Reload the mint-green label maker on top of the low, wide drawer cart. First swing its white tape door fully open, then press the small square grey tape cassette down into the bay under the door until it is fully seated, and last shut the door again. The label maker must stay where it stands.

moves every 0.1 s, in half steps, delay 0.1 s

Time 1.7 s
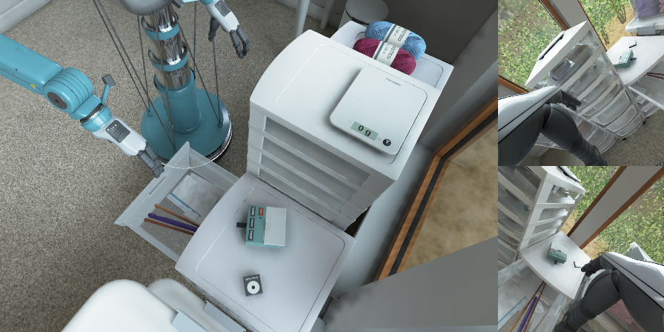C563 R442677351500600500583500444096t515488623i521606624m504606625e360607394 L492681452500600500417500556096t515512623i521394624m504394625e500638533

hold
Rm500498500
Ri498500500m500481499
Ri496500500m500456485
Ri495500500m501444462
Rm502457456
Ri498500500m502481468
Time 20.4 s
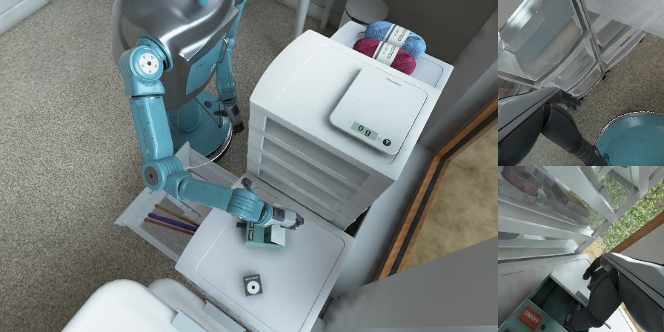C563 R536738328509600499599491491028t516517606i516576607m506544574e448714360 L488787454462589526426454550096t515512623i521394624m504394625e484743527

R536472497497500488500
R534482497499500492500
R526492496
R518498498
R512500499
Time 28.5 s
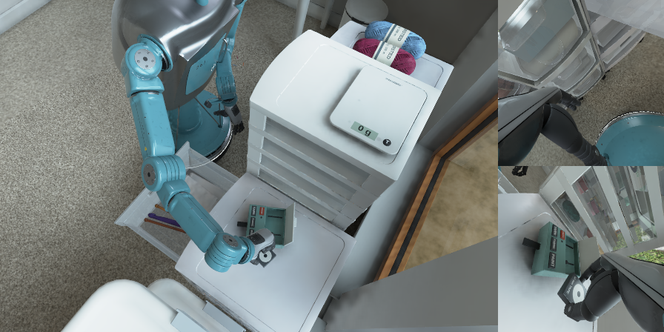C563 R521736307522595478571500570030t515515624i515575625m506545562e452698352 L488787454462589526426454550096t515512623i521394624m504394625e484743527

R514500541500462500500
R514498541500464500500
R516498542500464500500
R516498542502462500500
R516496542502462502500
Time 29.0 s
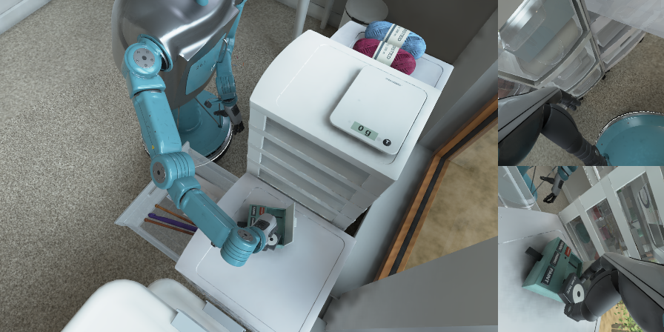C563 R526735319528595487543500590030t515515624i515575625m506545562e458697353 L488787454462589526426454550096t515512623i521394624m504394625e484743527

R516496542500464502500
R514496541500464500500
R513496535500470500500
R510498525500478500500
R505504514500486500500
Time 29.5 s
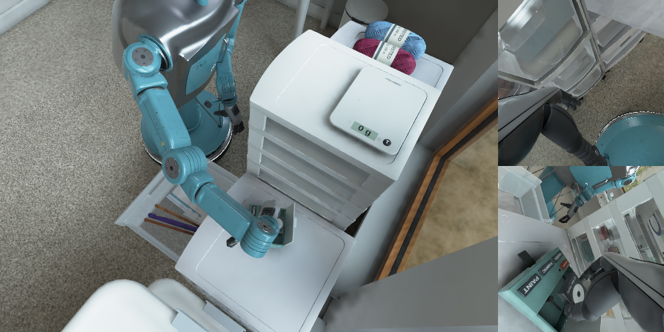C563 R530734329530595496513500599030t515515624i515575625m506545562e466693355 L488787454462589526426454550096t515512623i521394624m504394625e484743527

R502512504
R500514500
R500510500
R500508500
R500504500
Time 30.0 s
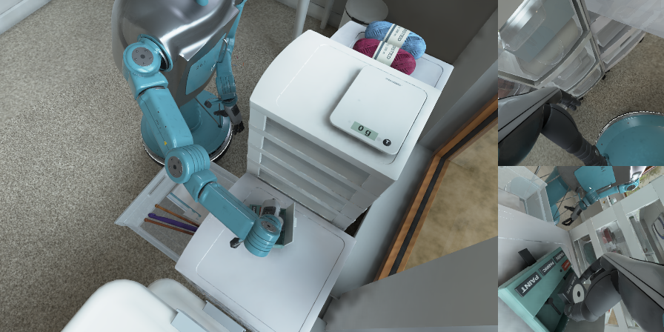C563 R530737331531595497509500600030t515515624i515575625m506545562e468693356 L488787454462589526426454550096t515512623i521394624m504394625e484743527

hold
hold
hold
R500502502500504500500
R498506504500508500500
R498508502
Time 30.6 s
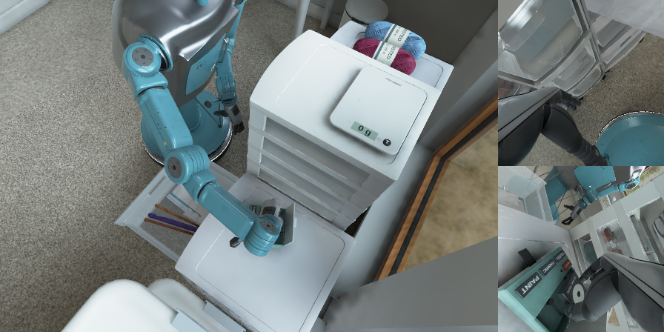C563 R530738331530595497511500599030t515515624i515575625m506545562e468694356 L488787454462589526426454550096t515512623i521394624m504394625e484743527

R500508500
R502508500
R500510500
R500512500
R500510500
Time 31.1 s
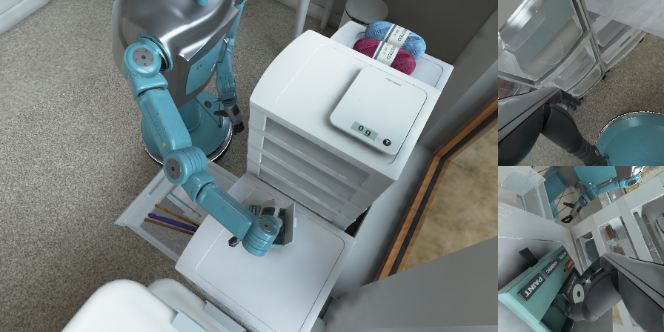C563 R530740331531595496512500599030t515515624i515575625m506545562e466696356 L488787454462589526426454550096t515512623i521394624m504394625e484743527

R500510500
R500510500
R500510500
R500510500
R500510500
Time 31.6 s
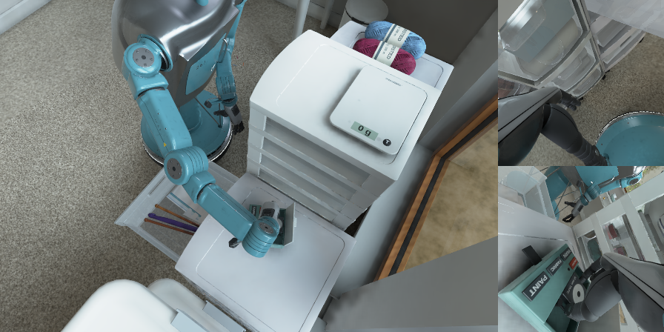C563 R530743331531595496512500599030t515515624i515575625m506545562e467697357 L488787454462589526426454550096t515512623i521394624m504394625e484743527

R500510500
R500510500
R500508500
R500510500
R500512500
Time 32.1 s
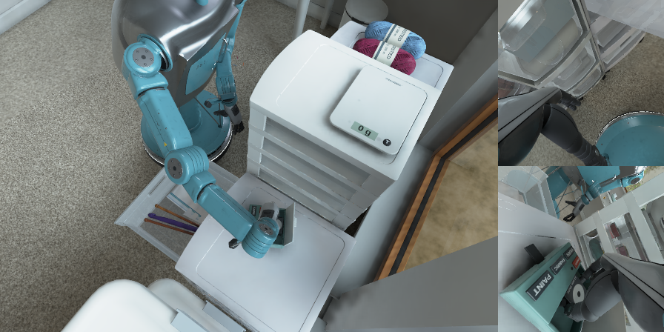C563 R530745331531595496512500599030t515515624i515575625m506545562e467697357 L488787454462589526426454550096t515512623i521394624m504394625e484743527

R500500500
hold
hold
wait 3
Rt501508500i501492499
Rt500502500i500498500
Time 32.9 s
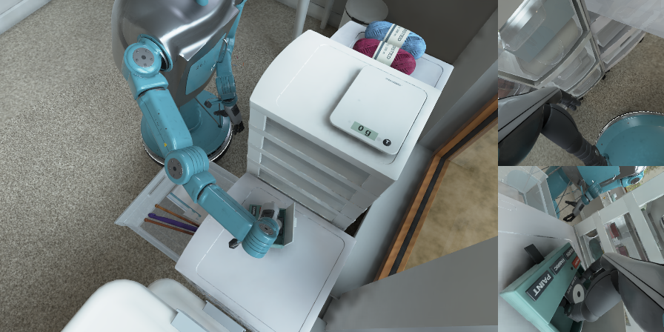C563 R530744331531595496512500599030t515515624i515575625m506545562e467697357 L488787454462589526426454550096t515512623i521394624m504394625e484743527

Rt500499500i500501500
Rt500499500i500502500
Rt500498500i500502500
Rt500498500i500503500
Rt500496500i500504500
Ri500504500
Rt500498500
Rt500501500i500502500m500499505
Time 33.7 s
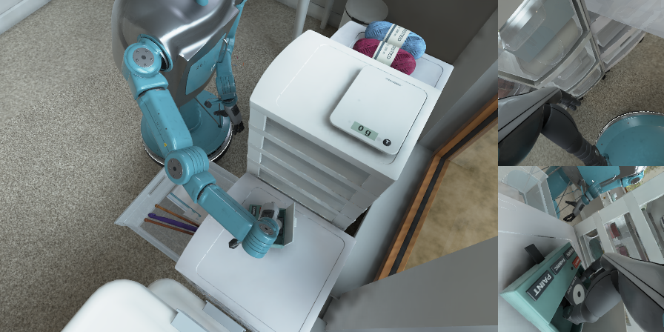C563 R530745331530595496512500599038t514510624i515581625m506545562e467697357 L488787454462589526426454550096t515512623i521394624m504394625e484743527

R500498500m500498507
R500488500t501502500m500498508
R500476500m500500506
R502462500500500498500m500501505
R504448500499500494500
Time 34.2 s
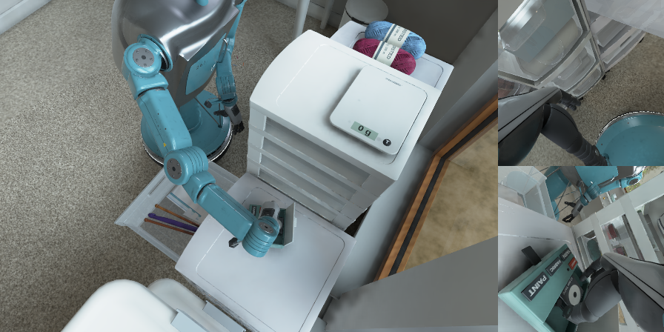C563 R530741331531595496512500599036t515511624i515582625m506543571e467697357 L488787454462589526426454550096t515512623i521394624m504394625e484743527

R506430499499500486500m500500502
R514426497498498480500
R529438495496498476500
R543458494497500472500
R557480491497500466500
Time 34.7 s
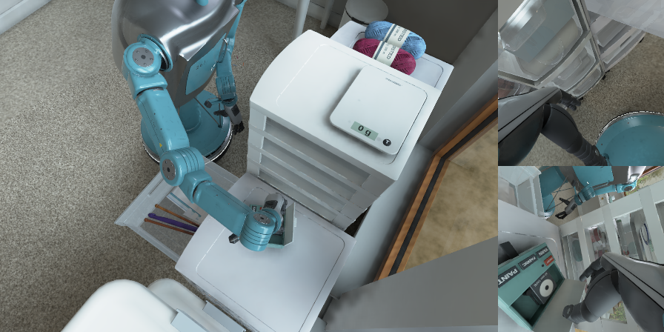C563 R535724330546589494512500599036t515511624i515582625m506543574e464695355 L488787454462589526426454550096t515512623i521394624m504394625e484743527

R561500489497500466500
R553516491497500472500
R539526493496500480500
R522534496
R508532499
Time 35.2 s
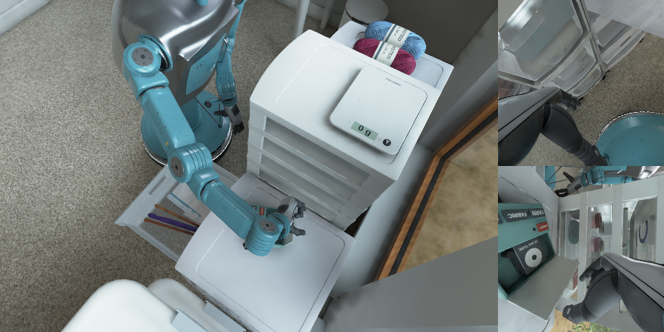C563 R549726328566575493511500599036t515511624i515582625m506543574e470694357 L488787454462589526426454550096t515512623i521394624m504394625e484743527

R502520500
R500510500500500500500
R500502500
hold
hold
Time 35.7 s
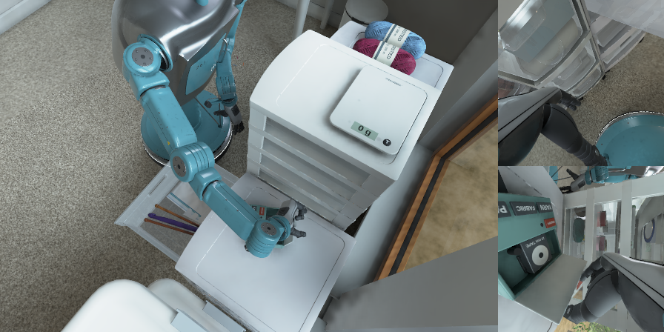C563 R550730328566575492511500599036t515511624i515582625m506543574e471694358 L488787454462589526426454550096t515512623i521394624m504394625e484743527

R476500504501500508500
R451500506503500516500
R439500505502500518500
R441502507502500520500i501500500
R449508507504500524500
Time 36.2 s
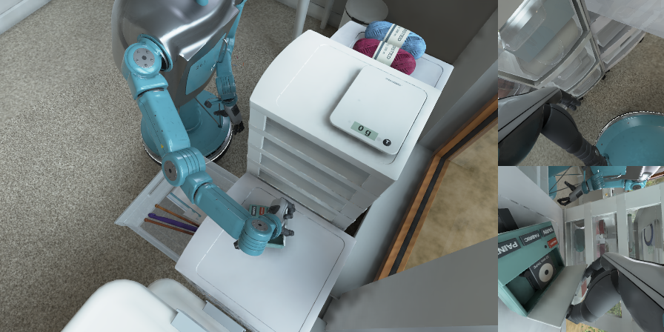C563 R539730329558581493512500599036t515511624i515582625m506543574e465698356 L488787454462589526426454550096t515512623i521394624m504394625e484743527

R457514506505500529500
R468522503503500528500
R476524502504500526500
R484524503504498522500
R488522501503500516500
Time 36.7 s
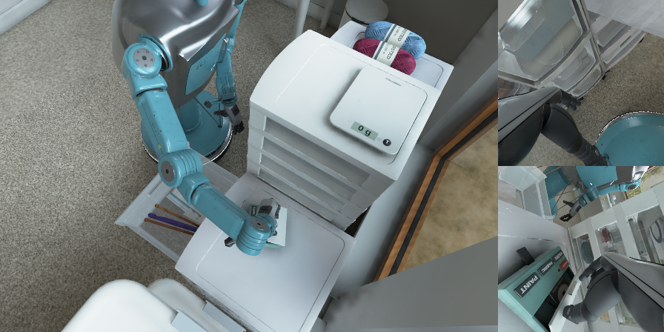C563 R529735330536593496512500599036t515511624i515582625m506543574e463698355 L488787454462589526426454550096t515512623i521394624m504394625e484743527

R492518501501500510500
R496514502
R500510500
R500506500
hold
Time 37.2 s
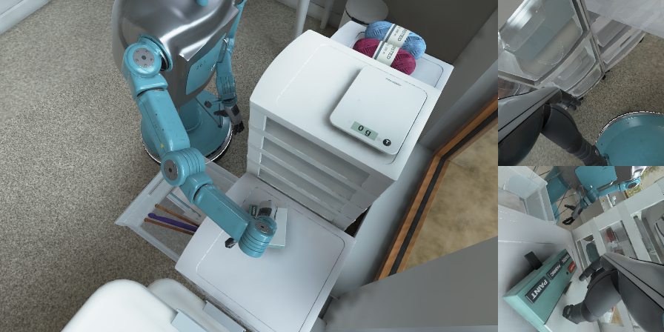C563 R527739330531595497512500599036t515511624i515582625m506543574e465697356 L488787454462589526426454550096t515512623i521394624m504394625e484743527

R500502500
hold
R500500500
R500498500t500497500i500503500
R500482500t500490500i500509500
R498464502t500489500i500511500
R492446501e483488488
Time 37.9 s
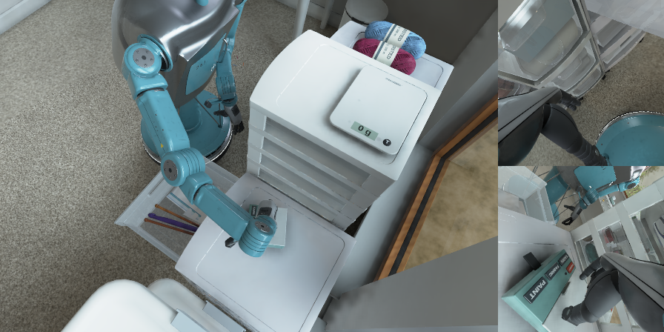C563 R527737331531595497512500599044t515506625i515588626m506543574e465697356 L488787454462589526426454550096t515512623i521394624m504394625e484743527

R484436501e472480481
R474428502e458472476
R465426505e448470473
R463436505e452472478
R470450503e463476485
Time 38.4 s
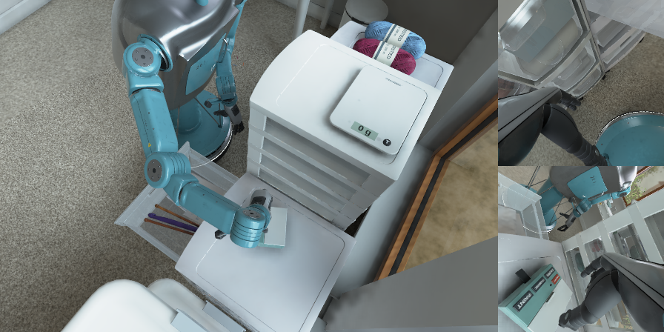C563 R521719331531595496512500599053t515500624i515593625m506543574e456691350 L488787454462589526426454550096t515512623i521394624m504394625e484743527

R482468502e477482492
R492486501e488488495
hold
hold
hold
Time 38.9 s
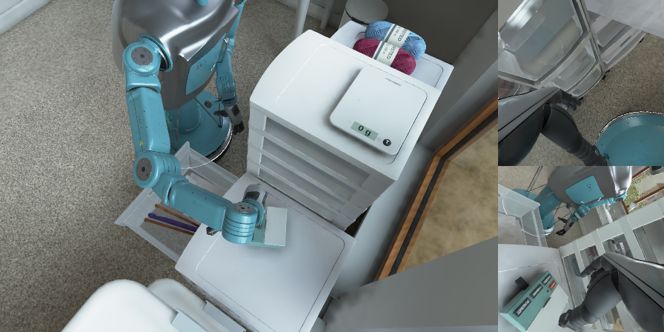C563 R518714332531595496512500599053t515500624i515593625m506543574e450687348 L488787454462589526426454550096t515512623i521394624m504394625e484743527

hold
hold
hold
hold
hold
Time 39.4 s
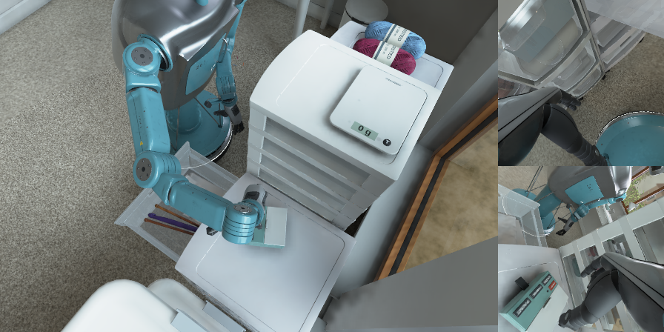C563 R518714332531595497512500599053t515500624i515593625m506543574e450687348 L488787454462589526426454550096t515512623i521394624m504394625e484743527

hold
hold
hold
hold
hold
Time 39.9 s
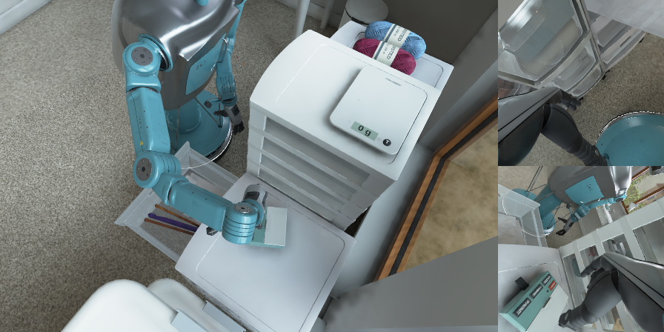C563 R518714332531595497512500599053t515500624i515593625m506543574e450687348 L488787454462589526426454550096t515512623i521394624m504394625e484743527

done
